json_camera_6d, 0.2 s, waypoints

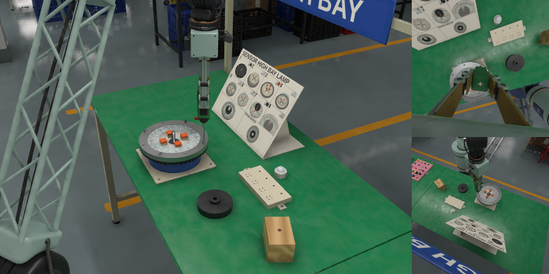R -6 -129 1375, -1 84 55, 0 55 -84, 41. Camera 913, -1 -84 -54
{"arm": {"position": [-0.006, -0.129, 1.375], "rotation": [1.000, 0.008, 0.002, -0.003, 0.546, -0.838], "gripper": 0.041}}

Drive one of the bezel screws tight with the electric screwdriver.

{"arm": {"position": [-0.006, -0.125, 1.379], "rotation": [1.000, 0.006, 0.000, -0.003, 0.541, -0.841], "gripper": 0.031}}
